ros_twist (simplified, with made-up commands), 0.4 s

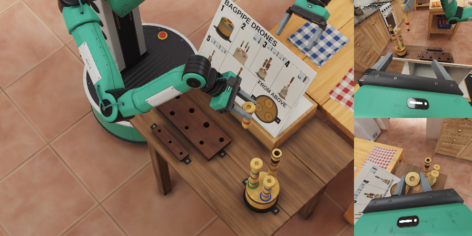R 782 -143 420, 67 36 -65, 47 -88 -1, 37. L 692 154 380, 18 -89 -42, -96 -8 -25, 110. Camera 1273 -771 1952, -36 27 -89, 68 74 -5

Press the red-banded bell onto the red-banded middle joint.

right_twist: {linear: {x: 0.208, y: -0.010, z: 0.090}, angular: {x: 0.00, y: 0.00, z: -0.08}}
right_gripper: {position: 0.028}
left_twist: {linear: {x: 0.000, y: 0.000, z: 0.000}, angular: {x: 0.00, y: 0.00, z: 0.00}}
left_gripper: {position: 0.110}
